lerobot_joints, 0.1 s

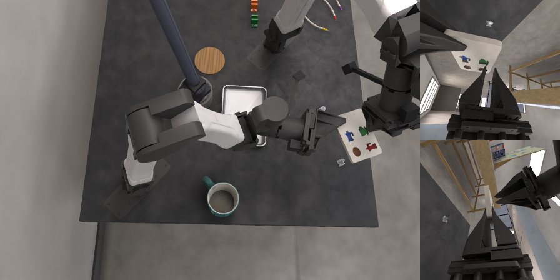R joints 61 17 131 -56 120 93, 355 130 176, 86 51 -3, 4 -1 100, 8. L joints 20 7 82 60 85 -7, 417 158 197, 45 -25 -86, 48 88 -1, 16. Camera 317 -287 927, -20 22 -95, 74 67 0
{"right_j1.pos": 60.6, "right_j2.pos": 16.5, "right_j3.pos": 131.4, "right_j4.pos": -55.8, "right_j5.pos": 119.7, "right_j6.pos": 92.8, "right_grip.pos": 11, "left_j1.pos": 20.5, "left_j2.pos": 7.1, "left_j3.pos": 82.2, "left_j4.pos": 60.0, "left_j5.pos": 85.5, "left_j6.pos": -7.0, "left_grip.pos": 22}

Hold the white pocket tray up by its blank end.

{"right_j1.pos": 60.6, "right_j2.pos": 16.5, "right_j3.pos": 131.4, "right_j4.pos": -55.8, "right_j5.pos": 119.2, "right_j6.pos": 92.8, "right_grip.pos": 4, "left_j1.pos": 20.6, "left_j2.pos": 7.4, "left_j3.pos": 80.4, "left_j4.pos": 62.1, "left_j5.pos": 85.7, "left_j6.pos": -6.8, "left_grip.pos": 51}
